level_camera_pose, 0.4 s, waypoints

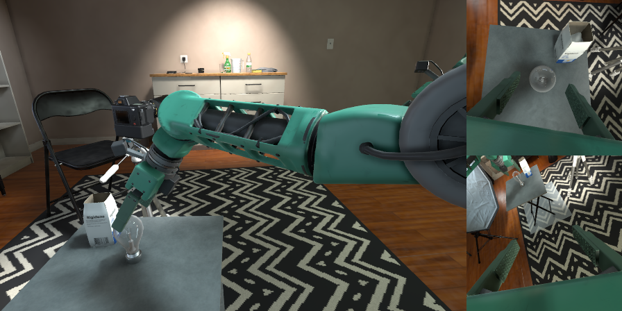R 416 137 604, -75 65 -6, 4 14 99, 104. L -216 285 452, -54 84 7, 19 4 98, 88. Base. Camera 878, 0 33 94, 100 1 0
R604534401425565494504514599104 L446571363446584507519504598088 B500500500

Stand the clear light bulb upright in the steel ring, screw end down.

L450559363446584507519504598088
